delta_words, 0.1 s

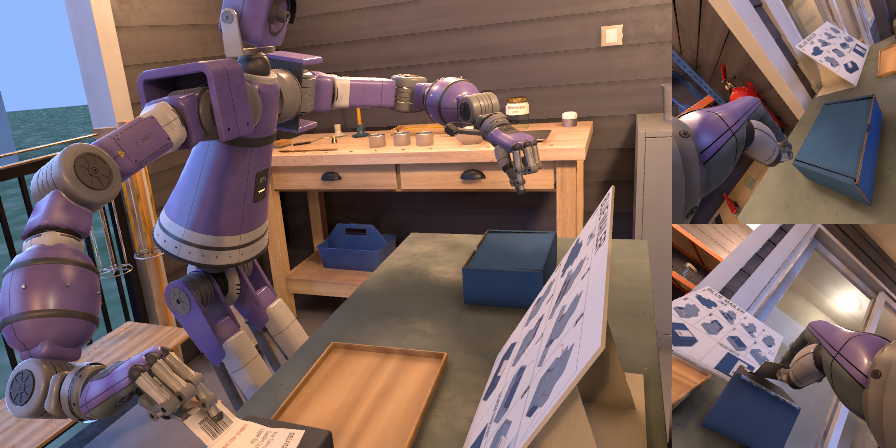R -177 360 547, 78 51 -36, 46 -86 -21, 0, tips 15 44 123, 19 53 125, 6 45 63, -10 43 56. L 342 309 1169, 12 93 -34, -32 36 88, 0, tips 14 -38 125, 18 -50 125, 6 -44 72, -10 -40 64. Base. Camera 468, -3 28 96, 99 11 0

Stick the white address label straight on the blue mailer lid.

R right 12 up 25 near 6 tipaway 0t506514494i500485493m500500500r500500500 L right 0t500496499i499498500m500500501r500500500 B500500500
